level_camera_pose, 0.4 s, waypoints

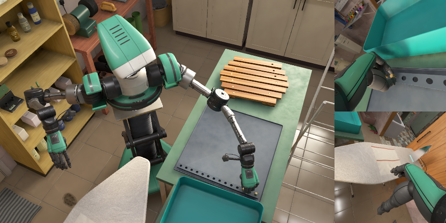R -529 1179 732, 0 100 0, 32 0 -95, 96, tips 15 -12 123, 21 106 124, 4 106 125, -12 107 122, -28 104 102. L 292 1418 658, 0 100 0, -13 0 99, 2, tips 15 -34 124, 16 -59 125, 6 -44 74, -10 -40 65, -21 -39 59. Base. Camera 1449, -5 77 63, 100 6 0
R368795433500600500532500405096t500500500i500500500m500500500r500500500l500500500 L573854415500600500487500599002t500500500i500500500m500500500r500500500l500500500 B500500500

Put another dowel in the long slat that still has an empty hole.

L573848414500600500487500599000t500498500i500502500m500500498r500500498l500500498
